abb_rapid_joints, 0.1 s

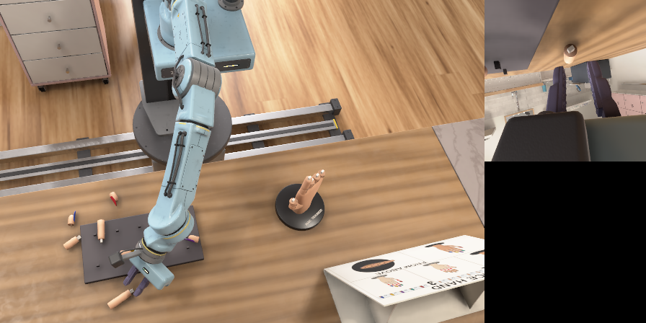R joints 2 76 -30 44 -20 37 -127, 829 -260 40, 41 -59 -70, 83 55 2, 25. Torso joints 500. Base. Camera 1141 -174 1129, -46 20 -87, 23 97 10
MoveAbsJ [2.3,76.3,-30.5,43.6,-20.5,37.3,-127.0], vmax, fine, tool0;
g_MoveTo 24.9;
Set_torso [499.9];
Set_base [0.0,0.0,0.0];

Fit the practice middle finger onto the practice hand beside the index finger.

MoveAbsJ [4.5,78.8,-29.4,38.8,-20.6,39.3,-128.7], vmax, fine, tool0;
